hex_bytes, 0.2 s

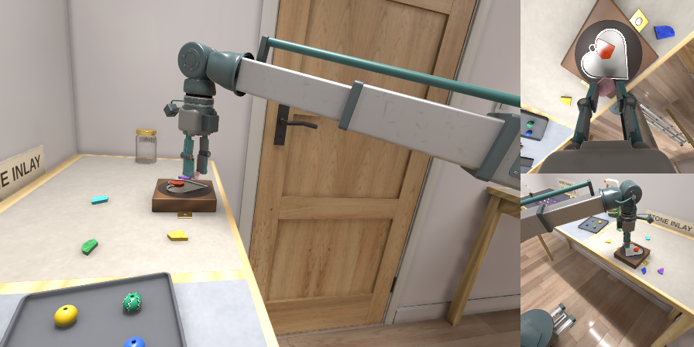R -128 182 613, 0 100 0, 54 0 84, 29. Base. Camera 1227, 3 28 96, 99 -12 0

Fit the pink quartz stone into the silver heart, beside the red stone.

86983288E8027FD5C8C3E800800800
